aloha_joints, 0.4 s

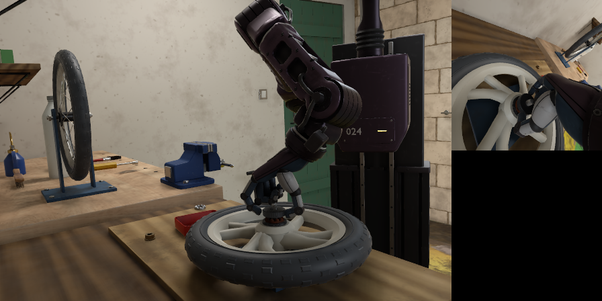R joints 119 3 -141 89 111 -81 154, 501 -96 92, 0 0 -100, 1 -100 0, 25, tips 13 13 91, 13 65 91, 5 37 62, -8 33 54, -18 33 49. Torso joints 636. Base. Camera 1036 119 278, -87 -48 -12, -48 88 -6
[2.080, 0.049, -2.467, 1.554, 1.934, -1.414, 2.693, 0.31, 0.013, 0.013, 0.091, 0.013, 0.065, 0.091, 0.005, 0.037, 0.062, -0.008, 0.033, 0.054, -0.018, 0.033, 0.049, 0.636, 0.000, 0.000, 0.000]

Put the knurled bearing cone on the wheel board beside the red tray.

[2.082, 0.052, -2.466, 1.564, 1.924, -1.408, 2.685, 0.26, 0.014, 0.014, 0.091, 0.015, 0.057, 0.091, 0.005, 0.037, 0.063, -0.008, 0.033, 0.055, -0.018, 0.033, 0.050, 0.636, 0.000, 0.000, 0.000]
